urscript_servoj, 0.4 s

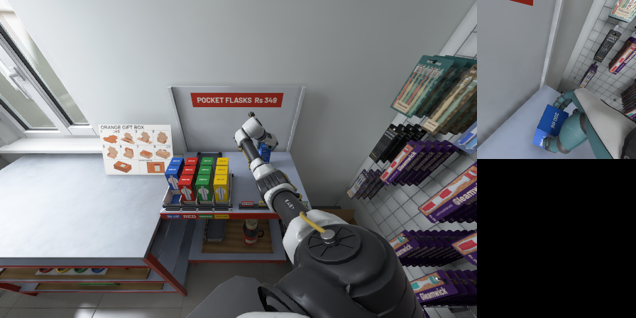R joints 45 31 49 -19 -86 105, 517 -641 146, 30 -16 -94, -49 -87 0, 61, tips 15 8 125, 24 84 126, 6 83 126, -10 40 66, -22 39 60. Torso joints 422. Base. Head -40 40. Camera 60 -60 674, 58 -49 -65, -64 -77 0
servoj([0.7916, 0.5360, 0.8538, -0.3230, -1.4987, 1.8280])
rq_move(94)
set_thumb([0.015, 0.008, 0.125])
set_index([0.024, 0.084, 0.126])
set_middle([0.006, 0.083, 0.126])
set_ring([-0.010, 0.040, 0.066])
set_little([-0.022, 0.039, 0.060])
set_torso([0.422])
set_base([0.000, 0.000, 0.0000])
set_head([-0.6974, 0.7012])

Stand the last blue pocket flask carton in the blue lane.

servoj([0.7888, 0.5338, 0.8446, -0.3245, -1.4887, 1.8332])
rq_move(123)
set_thumb([0.015, 0.012, 0.125])
set_index([0.024, 0.075, 0.126])
set_middle([0.006, 0.079, 0.126])
set_ring([-0.010, 0.040, 0.065])
set_little([-0.021, 0.039, 0.060])
set_base([0.000, 0.000, -0.0003])
set_head([-0.6953, 0.7006])
